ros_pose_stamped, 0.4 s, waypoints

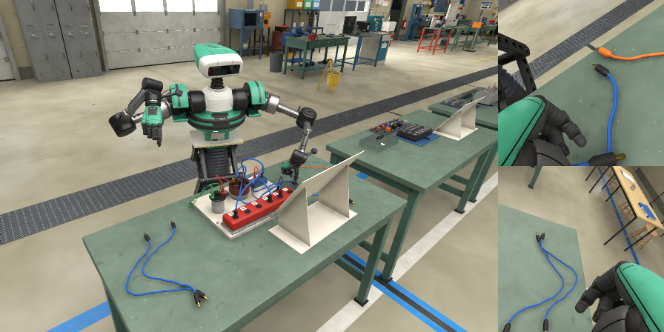R 467 -324 391, 2 1 -100, 99 -14 2, 16, tips 15 25 124, 16 68 125, 6 44 74, -10 40 66, -21 39 60. L 340 345 60, -5 24 -97, 98 20 0, 15, tips 15 -26 125, 15 -68 125, 6 -44 74, -10 -40 66, -21 -39 60. Base. Camera 1649 -333 917, -83 27 -48, 29 96 4
right_pose: {position: {x: 0.4671, y: -0.3235, z: 0.3907}, orientation: {x: 0.754, y: 0.657, z: 0.011, w: 0.002}}
right_gripper: {position: 0.0155}
right_thumb: {thumb_x: 0.0149, thumb_y: 0.0253, thumb_z: 0.1242}
right_index: {index_x: 0.0155, index_y: 0.0680, index_z: 0.1254}
right_middle: {middle_x: 0.0061, middle_y: 0.0438, middle_z: 0.0744}
right_ring: {ring_x: -0.0103, ring_y: 0.0403, ring_z: 0.0660}
right_little: {little_x: -0.0214, little_y: 0.0389, little_z: 0.0596}
left_pose: {position: {x: 0.3399, y: 0.3453, z: 0.0604}, orientation: {x: -0.630, y: -0.767, z: -0.077, w: 0.095}}
left_gripper: {position: 0.0154}
left_thumb: {thumb_x: 0.0147, thumb_y: -0.0256, thumb_z: 0.1246}
left_index: {index_x: 0.0151, index_y: -0.0683, index_z: 0.1254}
left_middle: {middle_x: 0.0065, middle_y: -0.0437, middle_z: 0.0743}
left_ring: {ring_x: -0.0097, ring_y: -0.0402, ring_z: 0.0659}
left_little: {little_x: -0.0213, little_y: -0.0391, little_z: 0.0597}
base: {forward: 0.0000, left: 0.0000, turn_left: 0.000}

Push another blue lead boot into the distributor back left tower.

right_pose: {position: {x: 0.4666, y: -0.3235, z: 0.3908}, orientation: {x: 0.754, y: 0.657, z: 0.011, w: 0.002}}
right_gripper: {position: 0.0151}
right_thumb: {thumb_x: 0.0148, thumb_y: 0.0257, thumb_z: 0.1240}
right_index: {index_x: 0.0154, index_y: 0.0682, index_z: 0.1254}
right_middle: {middle_x: 0.0061, middle_y: 0.0437, middle_z: 0.0744}
right_ring: {ring_x: -0.0104, ring_y: 0.0402, ring_z: 0.0660}
right_little: {little_x: -0.0211, little_y: 0.0389, little_z: 0.0597}
left_pose: {position: {x: 0.3423, y: 0.3365, z: 0.0571}, orientation: {x: -0.630, y: -0.767, z: -0.075, w: 0.093}}
left_gripper: {position: 0.0156}
left_thumb: {thumb_x: 0.0144, thumb_y: -0.0255, thumb_z: 0.1249}
left_index: {index_x: 0.0148, index_y: -0.0684, index_z: 0.1259}
left_middle: {middle_x: 0.0064, middle_y: -0.0436, middle_z: 0.0742}
left_ring: {ring_x: -0.0097, ring_y: -0.0409, ring_z: 0.0659}
left_little: {little_x: -0.0213, little_y: -0.0398, little_z: 0.0595}
base: {forward: -0.0001, left: 0.0000, turn_left: 0.000}
